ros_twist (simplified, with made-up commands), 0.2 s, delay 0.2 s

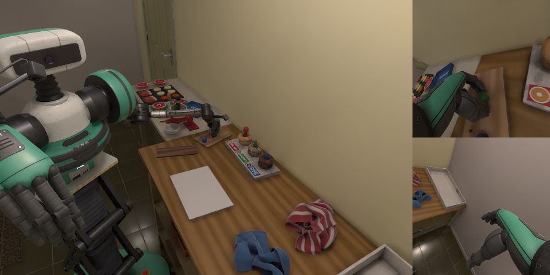R 447 -262 537, 0 0 -100, 100 0 0, 96, tips 15 -12 123, 21 106 124, 4 106 125, -13 107 122, -28 104 102. L 161 742 31, -1 1 -100, 19 -98 -2, 40, tips 15 -20 124, 24 -74 126, 6 -75 125, -9 -40 66, -21 -39 60. Base. Camera 785 -367 841, -44 71 -55, 85 53 0

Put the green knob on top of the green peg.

right_twist: {linear: {x: 0.000, y: 0.000, z: 0.000}, angular: {x: 0.00, y: 0.00, z: 0.00}}
right_gripper: {position: 0.096}
right_thumb: {thumb_x: 0.000, thumb_y: 0.000, thumb_z: 0.000}
right_index: {index_x: 0.000, index_y: 0.000, index_z: 0.000}
right_middle: {middle_x: 0.000, middle_y: 0.000, middle_z: 0.000}
right_ring: {ring_x: 0.000, ring_y: 0.000, ring_z: 0.000}
right_little: {little_x: 0.000, little_y: 0.000, little_z: 0.000}
left_twist: {linear: {x: 0.004, y: 0.001, z: 0.011}, angular: {x: 0.00, y: 0.00, z: 0.00}}
left_gripper: {position: 0.023}
left_thumb: {thumb_x: 0.000, thumb_y: 0.015, thumb_z: -0.006}
left_index: {index_x: 0.000, index_y: -0.019, index_z: -0.005}
left_middle: {middle_x: 0.000, middle_y: -0.021, middle_z: -0.003}
left_ring: {ring_x: 0.000, ring_y: 0.000, ring_z: 0.000}
left_little: {little_x: 0.000, little_y: 0.000, little_z: 0.000}
cmd_vel: {linear: {x: 0.000, y: 0.000}, angular: {z: 0.00}}
